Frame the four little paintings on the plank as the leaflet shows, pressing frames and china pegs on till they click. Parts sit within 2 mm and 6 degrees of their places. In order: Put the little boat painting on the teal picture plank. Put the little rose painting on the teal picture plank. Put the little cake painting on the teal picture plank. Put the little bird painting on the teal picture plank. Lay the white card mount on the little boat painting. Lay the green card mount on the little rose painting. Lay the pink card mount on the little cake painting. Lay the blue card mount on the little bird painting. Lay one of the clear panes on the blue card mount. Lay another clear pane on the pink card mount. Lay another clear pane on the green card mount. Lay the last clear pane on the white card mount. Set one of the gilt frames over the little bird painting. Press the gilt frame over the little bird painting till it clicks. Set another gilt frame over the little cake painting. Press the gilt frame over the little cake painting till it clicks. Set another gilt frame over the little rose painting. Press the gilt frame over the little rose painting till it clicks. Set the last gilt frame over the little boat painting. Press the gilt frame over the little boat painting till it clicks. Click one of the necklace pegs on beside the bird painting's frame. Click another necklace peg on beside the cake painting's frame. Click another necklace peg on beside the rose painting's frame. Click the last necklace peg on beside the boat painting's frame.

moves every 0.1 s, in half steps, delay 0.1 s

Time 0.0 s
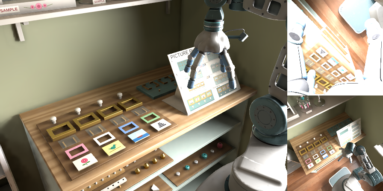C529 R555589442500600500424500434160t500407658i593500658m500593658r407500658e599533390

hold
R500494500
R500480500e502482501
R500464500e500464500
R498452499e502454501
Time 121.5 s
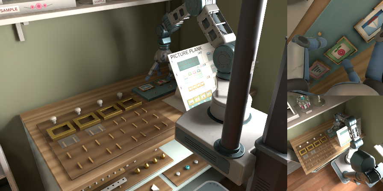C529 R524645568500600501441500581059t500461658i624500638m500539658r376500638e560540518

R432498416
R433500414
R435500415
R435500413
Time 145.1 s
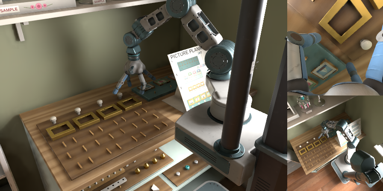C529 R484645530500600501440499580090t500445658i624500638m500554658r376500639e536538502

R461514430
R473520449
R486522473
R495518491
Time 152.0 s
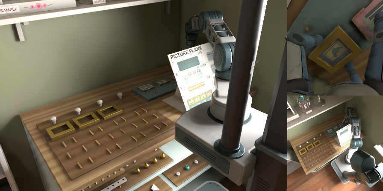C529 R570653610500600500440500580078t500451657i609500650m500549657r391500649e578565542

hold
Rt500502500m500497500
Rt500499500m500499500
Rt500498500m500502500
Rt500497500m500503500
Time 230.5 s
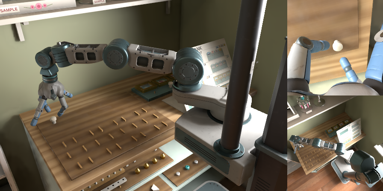C529 R395646482487599505408486535041t500470657i624500638m500530657r376500638e475577466

hold
hold
hold
hold
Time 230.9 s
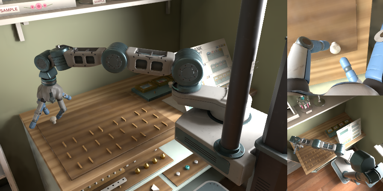C529 R394648481486599506408484536041t500470657i624500638m500530657r376500638e474578466

hold
R497510501
R497522501
R497526501
R497522501
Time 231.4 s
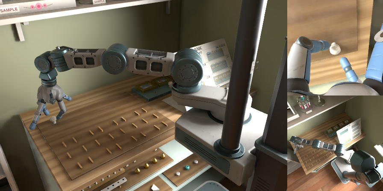C529 R393651482486599506408485535041t500470657i624500638m500530657r376500638e473581465

R497514501
R499510502
hold
hold
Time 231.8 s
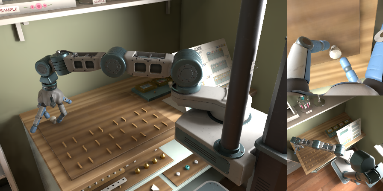C529 R393653482486599506408484536041t500470657i624500638m500530657r376500638e473583465

hold
R500500500t500511500m500489500
hold
Rt500503500m500498500
Rt500506497i498500501m500489495r502500501
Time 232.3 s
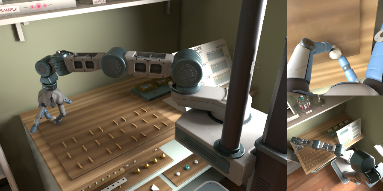C529 R393653482485599506408484535026t500478657i624500638m500523657r376500638e473583465

Rt500517491i496500504m500473485r504500504
Rt500527484i493500506m500461473r507500506
Rt500527483i493500505m500462473r507500505
Ri493500505r507500505
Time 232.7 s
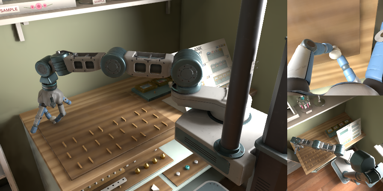C529 R393653482485599506408484535021t500479656i620500641m500520656r380500641e473583465

R500492500t500526484i493500505r507500505
R500480500i493500505r507500505
R511464505i493500505r507500505
R530452517500502500500i493500505r507500505e533440534
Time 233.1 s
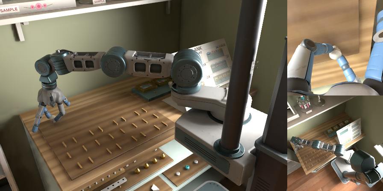C529 R393652482485599506408484535021t500480656i612500648m500520656r388500648e473582465

R556452531500508500500i493500504r507500504
R582468542498516499500i493500504r507500504
R595484546498522499500
R598494550496526498500i495500502r504500502
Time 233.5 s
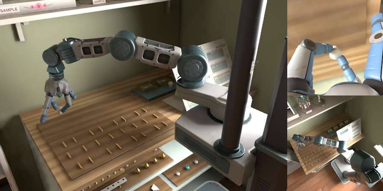C529 R403643488485599507410484541021t500480656i603500653m500520656r397500653e483567474

R598500550497526496500
R596502549497524496500
R596500549499524497500i498500501r503500501e575462534
R598498550499526497500
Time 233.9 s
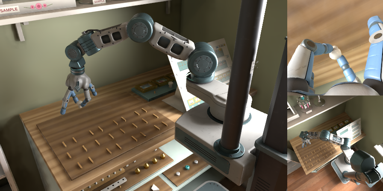C529 R424643498488599508419485557021t500480656i598500655m500520656r400500655e500554483

R598498550499526497500
R595500551498526499500
R595500551496526498500
R597500552497524496500
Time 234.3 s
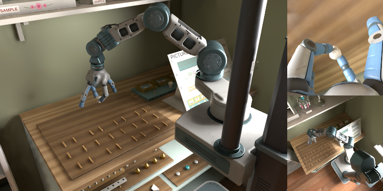C529 R445643509490599510432486572021t500480656i597500656m500520656r403500656e515546489

R598500550499524497500
R596500549499526497500
R596498549499526497500
R596500549499524497500
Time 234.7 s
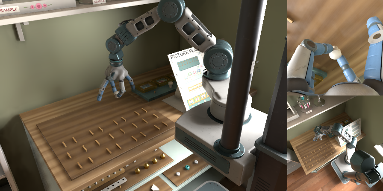C529 R469643521493599510448487585021t500480656i597500656m500520656r403500656e532538495

R597500552499526497500e564488520
R597500552498526499500
R595498551498520499500
R596500549499512497500
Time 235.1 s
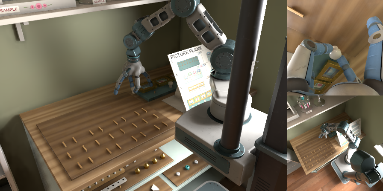C529 R487643531495599511463488592021t500480656i597500656m500520656r403500656e543536498

R591502546499506497500
R584506543
R562512532500502500500
R538518518
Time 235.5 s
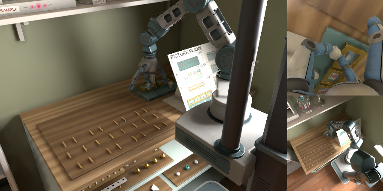C529 R506643540496599510468489594021t500480656i597500656m500520656r403500656e555533501

R516516508
R505508503
hold
hold
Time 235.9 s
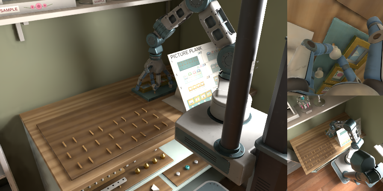C529 R512646543497599510469489594021t500480656i597500656m500520656r403500656e557534503

hold
R501508498503500499500
R504516497
R502516496503500499500
R500514500
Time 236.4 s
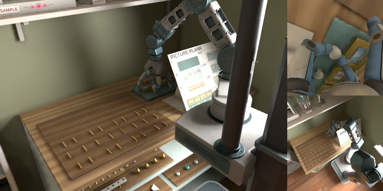C529 R512648543497599511469488594021t500480656i597500656m500520656r403500656e556534503

R500514500
R502516501
R502518501
R500520500
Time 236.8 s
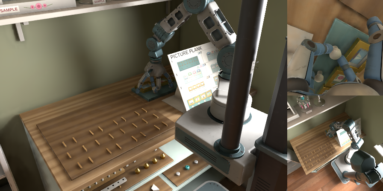C529 R512651543497599512469487594021t500480656i597500656m500520656r403500656e554536504

R500522500
R500518500
hold
hold
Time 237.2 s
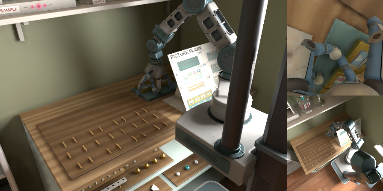C529 R512652543497599513469487594020t500481655i597500656m500520656r403500656e554536504

R500508500t500513494m500479489
R500500500t500499500m500499500
R500500500t500498500m500502500
R500498500t500497500m500504500
R500488500t500490500i508500496m500511500r492500496
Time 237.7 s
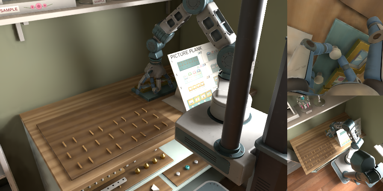C529 R512652543497599512469487594025t500478656i597500656m500522657r403500656e554536504

R500474500t500473501i515500492m500526500r483500490
R497452496i515500491m500524501r482500489
R489436490t500485501i514500490r483500488
R467432473i513500490r488500491
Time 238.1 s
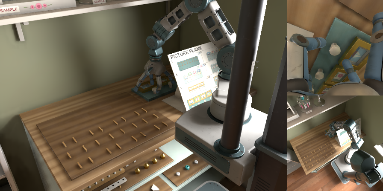C529 R512646542497599512469487594069t500455657i609500650m500543657r389500648e556533502

R444440455498498499500i510500492m500502500
R433458445496490498500r495500496
R431472445493482497500i504500497e471506486
R435480446491474496500
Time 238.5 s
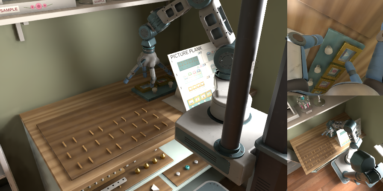C529 R502633534497599511466488593079t500451657i622500640m500549657r377500639e556529496

R437482447489468495500
R438484450487468496500
R444484455488470497500
R460488467493482497500
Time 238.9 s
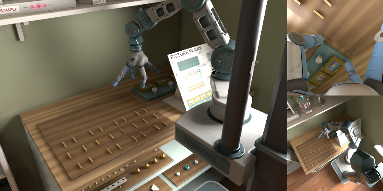C529 R488629522499600503447497585079t500451657i624500638m500549657r376500638e547531495

R475492479498492499500
R487496489
hold
hold
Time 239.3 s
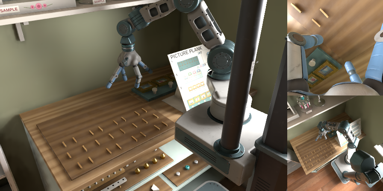C529 R482627517500600500440500580079t500451657i624500638m500549657r376500638e543532494

hold
R500500500
hold
hold
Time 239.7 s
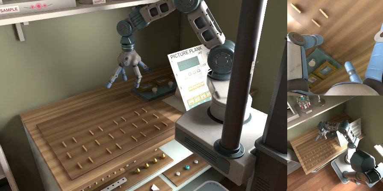C529 R482627517500600500440500580079t500451657i624500638m500549657r376500638e543532494

hold
hold
hold
hold
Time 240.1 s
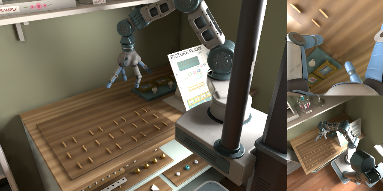C529 R482627517500600500440500580079t500451657i624500638m500549657r376500638e543532494

done
